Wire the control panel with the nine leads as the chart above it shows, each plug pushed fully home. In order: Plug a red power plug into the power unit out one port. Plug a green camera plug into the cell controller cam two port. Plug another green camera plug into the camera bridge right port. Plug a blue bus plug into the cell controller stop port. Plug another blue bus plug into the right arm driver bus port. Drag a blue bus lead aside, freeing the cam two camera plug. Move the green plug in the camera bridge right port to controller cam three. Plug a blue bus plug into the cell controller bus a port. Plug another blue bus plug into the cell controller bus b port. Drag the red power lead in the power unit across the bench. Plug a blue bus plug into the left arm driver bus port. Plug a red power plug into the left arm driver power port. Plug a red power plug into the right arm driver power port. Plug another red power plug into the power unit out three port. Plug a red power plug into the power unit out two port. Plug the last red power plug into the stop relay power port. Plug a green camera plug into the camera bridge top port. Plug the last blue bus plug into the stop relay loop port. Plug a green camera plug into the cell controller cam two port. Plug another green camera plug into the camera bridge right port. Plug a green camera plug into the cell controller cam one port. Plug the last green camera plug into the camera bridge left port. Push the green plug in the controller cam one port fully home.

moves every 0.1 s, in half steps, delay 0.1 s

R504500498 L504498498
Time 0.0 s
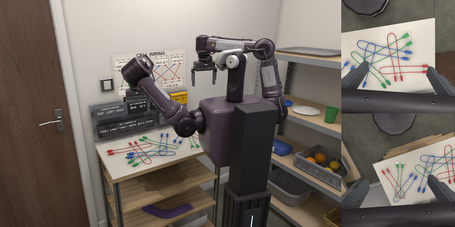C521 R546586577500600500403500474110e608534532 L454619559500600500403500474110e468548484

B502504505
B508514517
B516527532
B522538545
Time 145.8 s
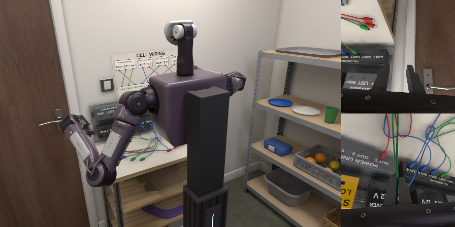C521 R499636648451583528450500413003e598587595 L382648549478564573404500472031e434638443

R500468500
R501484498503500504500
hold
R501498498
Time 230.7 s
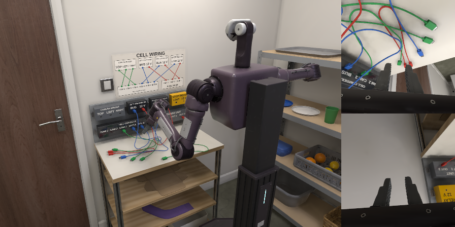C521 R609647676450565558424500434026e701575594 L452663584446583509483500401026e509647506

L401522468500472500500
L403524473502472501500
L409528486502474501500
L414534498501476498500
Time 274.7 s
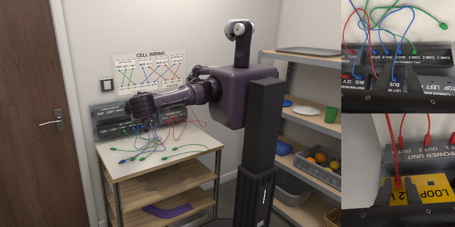C521 R525647687476586546412500452026e615580640 L451647585478564573404500471026e476576463

R504498497 L500500500500500500503
R510490487 L492506502498494499500
R517480473 L484514505497486498500
R524476456 L474522506494478499500
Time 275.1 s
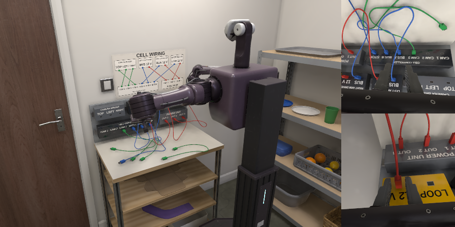C521 R526645686476586546412500452026e617579640 L450648586476565572405500468026e474576465

R533478445e529490505 L464528507492474498500
R538486436e533490507 L457532511491470495500
R542492429 L455534511491466495500
R551498437500498500500 L453536510491466495500
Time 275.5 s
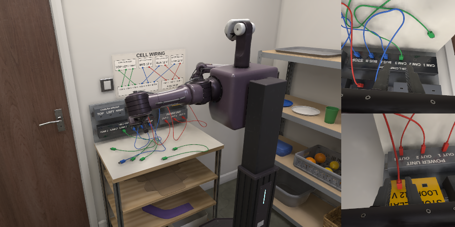C521 R533641673475585546412500452026e625578641 L441655588464570561414501449029e468578475

R561500452502498501500e554486502 L454536509491466495500
R573504472505496503500e572484499 L456534510493466496500
R584506489506494506500e594498491 L456534510494466494500
R595510502508492507500e615514479 L456536510492466493500
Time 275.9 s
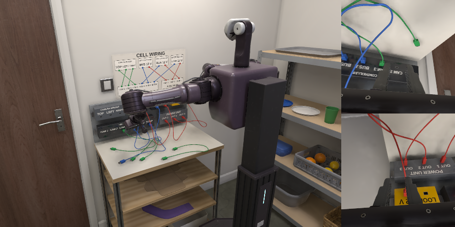C521 R547642665473583548413500450026e642576641 L430664590453575546430500428029e462581488

R598508513510492506500e623524468 L456532512492466493500
R600510517510492506500e627522454 L456534510493468492500
R602508518511490509500e628508434 L454536509495468493500e496514578
R599508516511490509500 L457538508495470493500
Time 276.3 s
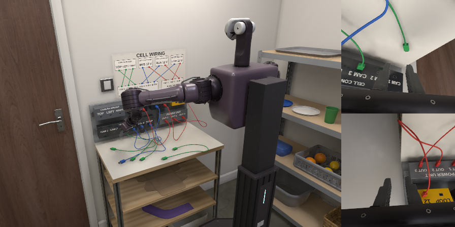C521 R568644668465578552417500445026e671580630 L419672593448580530450500413029e459583504

R599506516511492509500 L460536510497474494500
R600510517511492509500 L469542506497480496500
R600508517511492509500 L476540505499486497500
R594506516510492508500 L484534505
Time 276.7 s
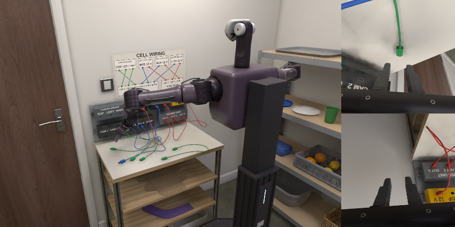C521 R590646672457571556420499439026e693578609 L411681595447583519467500406029e460588516

R586506514510492508500 L492528502500498500500
R571506512508492507500 L497516501
R552504509507494504500
R528500504
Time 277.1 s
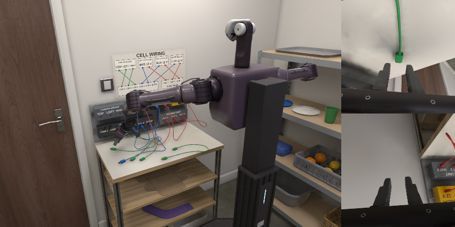C521 R607647676451565557424499435026e701574595 L409686595447583517469500405029e460590519

R510500499502500501500
R501500498
hold
hold
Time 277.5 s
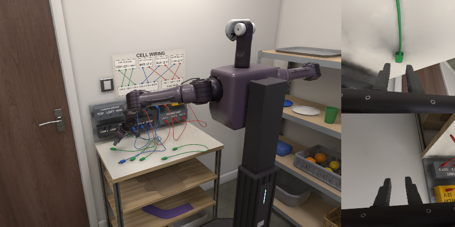C521 R609648676450564558424500435026e701574594 L409686596447583517469500405029e460590519

hold
R497498496 L499498497
hold
L499498497
R499500497
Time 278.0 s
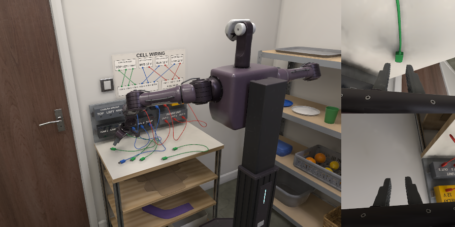C521 R609648676450564558424500435026e701574594 L409686595447583517469500405029e460590519

hold
hold
L495506502
L487516502
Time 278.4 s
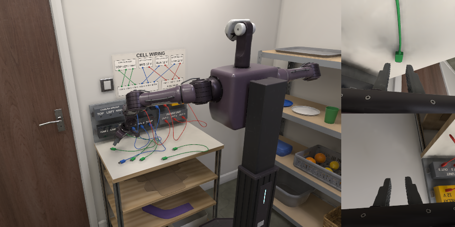C521 R609648676450564558424500435026e701574594 L409686595447583517469500405029e461590519

L485526503
L483530502
L485528503
L488526500
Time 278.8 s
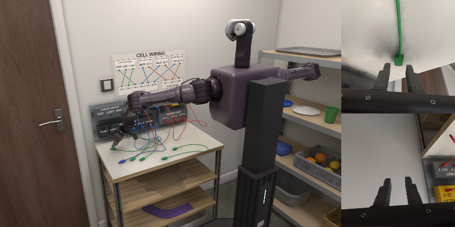C521 R608648676450564558424500435026e701574594 L405692596447583517469500405029e462594524

L493520501e508510523
L497512498
L500504500
hold
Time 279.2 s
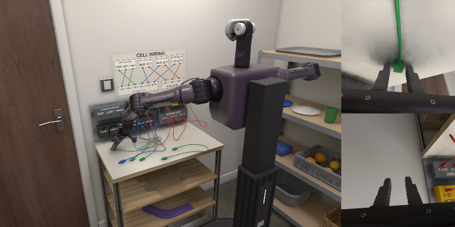C521 R609648676450564558424500435026e701574594 L403696597447583517469500405029e463595526

hold
L501498498500500500471
hold
R501498498
hold
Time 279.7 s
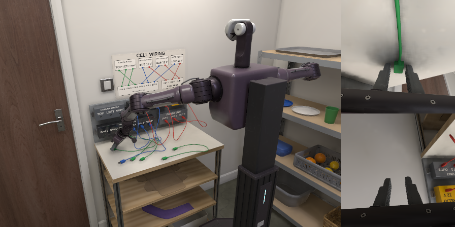C521 R609648676450564558424500435026e701574594 L403696597447583517469500405018e463595526

hold
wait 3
L502484497
L506466494
L509448491
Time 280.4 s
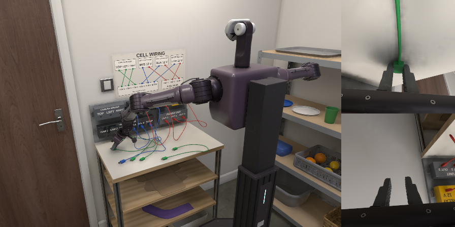C521 R609648676450564558424500435026e701574594 L404694597447583517469500405017e462593524

L512436491
L511430485500502500500
L508428482501508498500e490464460
L503430483501516498500e492462457
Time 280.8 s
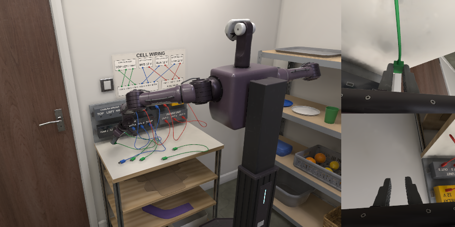C521 R609648676450564558424500435026e701574594 L406680595447583518467500406017e459586515

L496434486500524500500
L490440492498530499500
L485444498499534497500
L482444499499536497500
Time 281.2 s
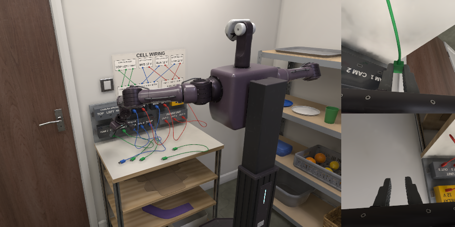C521 R609648676450564558424500435026e701574594 L405667592453584528449500414017e459580505

L482444499498536499500
L483442502500536500500
L483444502500536500500
L483446502498534499500
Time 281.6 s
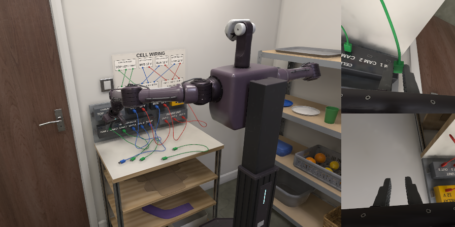C521 R608648676450564558424500435026e701574594 L400655593463584539428500431017e459577500

L483450506498532499500
L481462517501526498500
L478478527500518500500
L477492537500510500500
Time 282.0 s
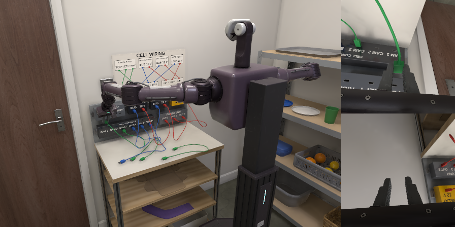C521 R608648676450564558424500435026e701574594 L396646595473585546414501448017e459575505

L478502540500504500500
L481506535
L485504526499500502500
L493502512
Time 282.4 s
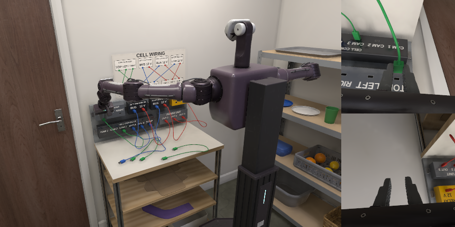C521 R608648676450564558424500435026e701574594 L391646604475585547412501452017e459576518

hold
hold
hold
L498498508
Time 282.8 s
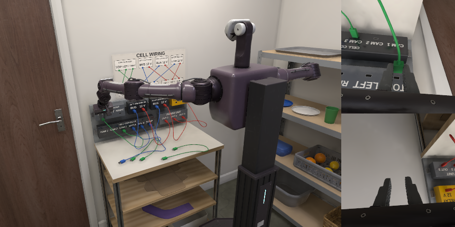C521 R609648676450564558424500435026e701574594 L390647605474585546413500451017e459576518

L492498518502502501500e503498536
L492498523e507494541
L492496518501500503500e506500535
L493496512
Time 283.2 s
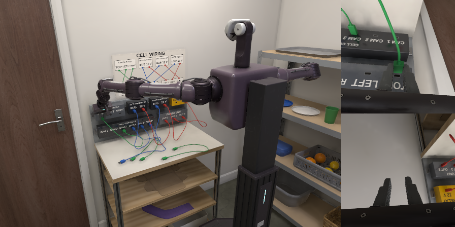C521 R608648676450564558424500435026e701574594 L388647609474584547412500452017e460576525

L496498507
L498498508
L495498509
L495498513
